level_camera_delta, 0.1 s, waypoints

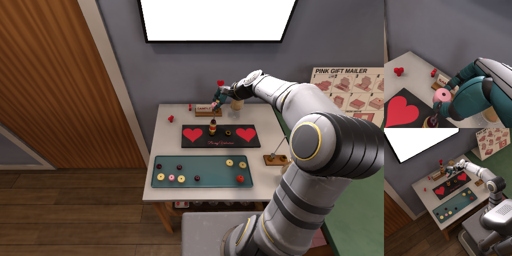R 94 477 531, -42 90 -6, -13 1 99, 10, tips 12 24 104, 12 56 106, 5 37 54. Base. Head -1 50. Camera 696, 0 76 65, 100 0 0

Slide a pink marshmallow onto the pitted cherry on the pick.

R506508505500501500490t500507498i501493499m500500500 B500499499 E499500
